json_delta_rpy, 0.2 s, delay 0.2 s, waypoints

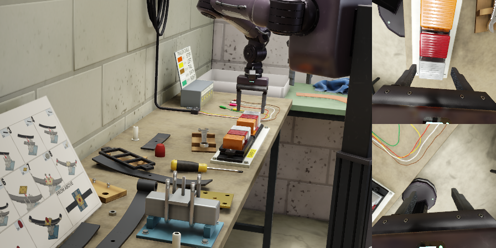R 393 -358 167, 0 0 -100, -23 -97 0, 79. L 400 -65 94, 1 0 -100, 86 51 0, 79. Base. Camera -995 1698 609, 68 -69 -25, -71 -71 5

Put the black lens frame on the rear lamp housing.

{"right": {"position": {"x": 0.2, "y": 0.6, "z": 0.2}, "rotation": {"roll": -0.1, "pitch": 0.0, "yaw": 0.0}}, "left": {"position": {"x": -0.8, "y": 76.8, "z": 22.2}, "rotation": {"roll": 0.1, "pitch": 0.0, "yaw": 6.9}, "grip": 0.95}, "base": {"forward": -0.1, "left": 0.2, "turn_left": 0.0}}
